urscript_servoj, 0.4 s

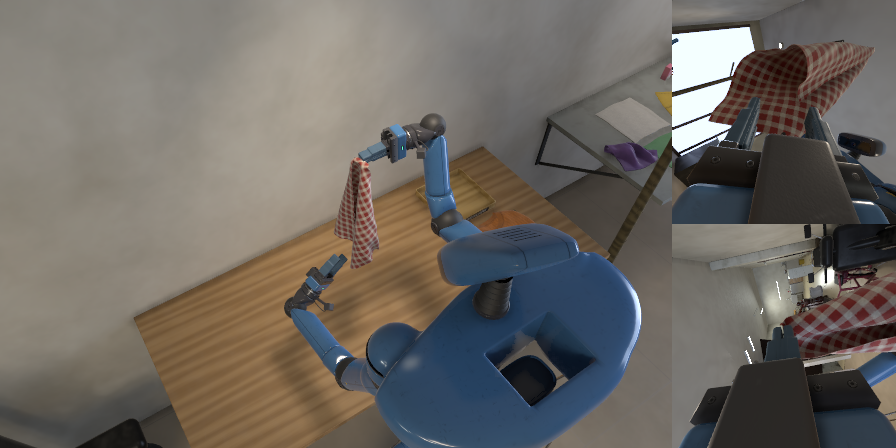R joints 5 68 95 88 -94 72, 579 -36 1646, 9 99 -8, -1 -8 -100, 2. L joints 3 23 66 127 -92 -17, 576 64 1248, 1 -80 60, -31 57 76, 61. Torso joints 812. Base. Camera -371 619 2741, 55 -32 -77, -54 -84 -3
servoj([0.0871, 1.1795, 1.6577, 1.5398, -1.6444, 1.2634]) # right
rq_move(250) # right
servoj([0.0520, 0.4057, 1.1439, 2.2180, -1.6129, -0.2962]) # left
rq_move(89) # left
set_torso([0.812])
set_base([0.000, 0.000, 0.0000])

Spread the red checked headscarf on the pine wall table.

servoj([0.0856, 1.1917, 1.6515, 1.5386, -1.6433, 1.2687]) # right
rq_move(243) # right
servoj([0.0280, 0.4075, 1.1327, 2.2577, -1.6010, -0.2901]) # left
set_base([0.000, 0.000, -0.0001])
